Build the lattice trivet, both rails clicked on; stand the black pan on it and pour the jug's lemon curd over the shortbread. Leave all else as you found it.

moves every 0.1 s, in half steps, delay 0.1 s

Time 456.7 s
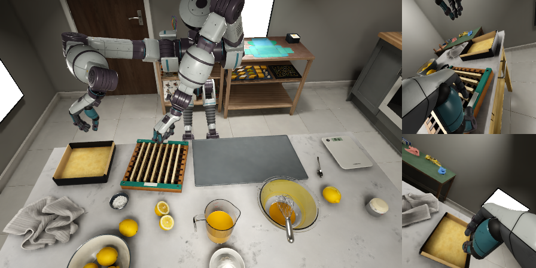C544 R380665429501600500400501501015t522540653i530575654m506576655e345616525 L451715459498600500567501574012t524465633i526419635m509446593e526566507

Le504502497
L500500500500500500500e523506488
Le529510482
Le532512479
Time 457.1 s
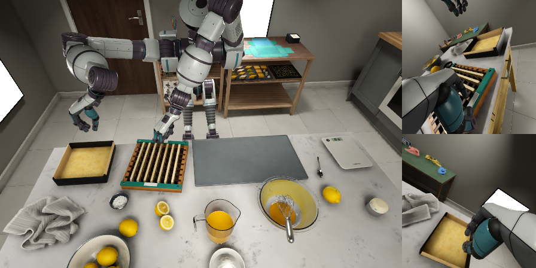C544 R380665429501600500400501501015t522540653i530575654m506576655e345616525 L451715459499600500562501578012t524465633i526419635m509446593e525566508

Le532512479
Le535514478
Le536516477
Le540520474
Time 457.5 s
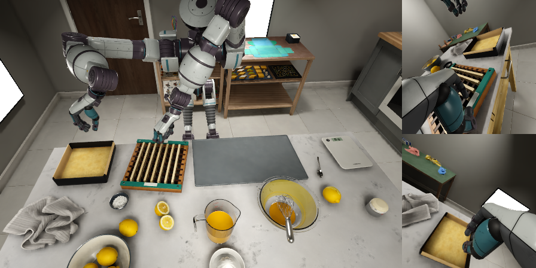C544 R380665429501600500400501501015t522540653i530575654m506576655e345616525 L451715459499600500562501578012t524465633i526419635m509446593e531569503

Le542522473
Le545526473
Le546530471
Le548532472
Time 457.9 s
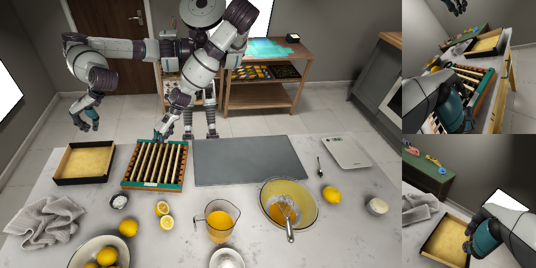C544 R380665429501600500400501501015t522540653i530575654m506576655e345616525 L451715459499600500562501578012t524465633i526419635m509446593e540573498

Le551536471
L500500500e552542469
Le552544469
Le552550469
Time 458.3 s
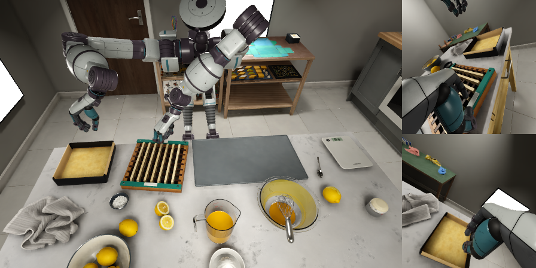C544 R380665429501600500400501501015t522540653i530575654m506576655e345616525 L451715459499600500562501578012t524465633i526419635m509446593e550581492

Le553554470
Le551558471
Le550560473
L497500501e547566474
